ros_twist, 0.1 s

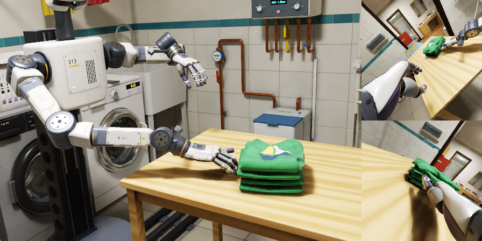R 781 -11 797, 35 27 -90, 83 35 43, 0, tips 55 104 74, 22 109 123, 4 100 125, -13 101 123, -32 99 105. L 482 244 1014, 25 -5 -97, -95 18 -26, 45, tips 15 -40 124, 21 -100 126, 4 -100 125, -13 -100 122, -28 -100 105. Base. Camera 1397 -950 1314, -61 74 -28, 78 62 -7

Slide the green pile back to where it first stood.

right_twist: {linear: {x: 0.022, y: 0.012, z: -0.002}, angular: {x: 0.00, y: 0.00, z: 0.00}}
right_gripper: {position: 0.000}
right_thumb: {thumb_x: 0.000, thumb_y: 0.000, thumb_z: 0.000}
right_index: {index_x: 0.000, index_y: 0.000, index_z: 0.000}
right_middle: {middle_x: 0.000, middle_y: 0.000, middle_z: 0.000}
right_ring: {ring_x: 0.006, ring_y: 0.023, ring_z: -0.012}
right_little: {little_x: 0.000, little_y: 0.000, little_z: 0.000}
left_twist: {linear: {x: 0.000, y: 0.000, z: 0.000}, angular: {x: 0.00, y: 0.00, z: 0.00}}
left_gripper: {position: 0.045}
left_thumb: {thumb_x: 0.000, thumb_y: 0.000, thumb_z: 0.000}
left_index: {index_x: 0.000, index_y: 0.000, index_z: 0.000}
left_middle: {middle_x: 0.000, middle_y: 0.000, middle_z: 0.000}
left_ring: {ring_x: 0.000, ring_y: 0.000, ring_z: 0.000}
left_little: {little_x: 0.000, little_y: 0.000, little_z: 0.000}
cmd_vel: {linear: {x: 0.000, y: 0.000}, angular: {z: 0.00}}
